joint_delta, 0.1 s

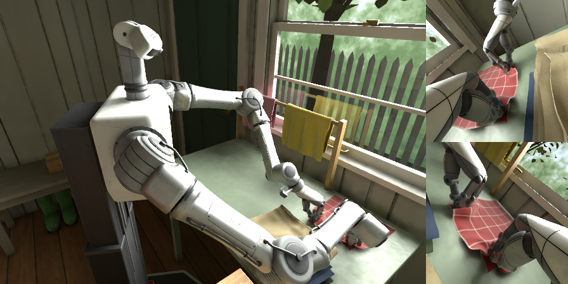R joints 47 28 -46 65 74 -45 -32, 761 -121 817, 7 11 -99, 54 83 13, 0, tips 18 45 134, 27 54 136, 6 51 135, -11 51 132. L joints 78 30 -122 84 -1 -31 121, 677 11 816, 13 -7 -99, -87 47 -14, 0, tips 19 -51 133, 27 -55 136, 6 -43 130, -11 -52 131. Torso joints 798. Base. Camera 189 -732 1598, 9 88 -46, 99 -12 -2

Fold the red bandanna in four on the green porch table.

R499497500493503503493500t505540477i491476487m499490494r500500500 L499499500497499502500500t505464478i491528485m500503498 B500500500
